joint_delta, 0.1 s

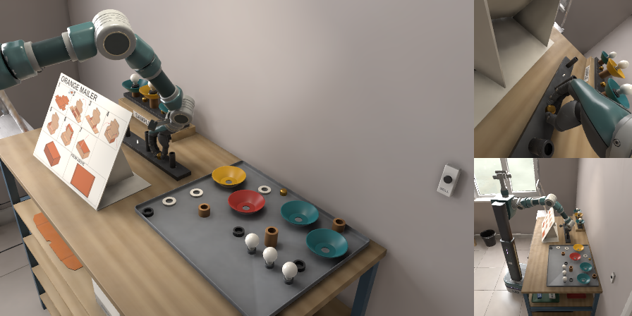R joints 25 109 -103 75 27 51 47, 154 -635 37, 0 1 -100, 94 35 0, 13, tips 15 33 123, 23 59 125, 7 62 124, -10 42 56, -22 41 51. Torso joints 788. Base. Camera -1071 -281 787, 76 -40 -52, -45 -89 3

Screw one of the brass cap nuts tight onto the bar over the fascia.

R506510492521530472508487t500501500i500500500m500499500r501500501l500500500 B500500500
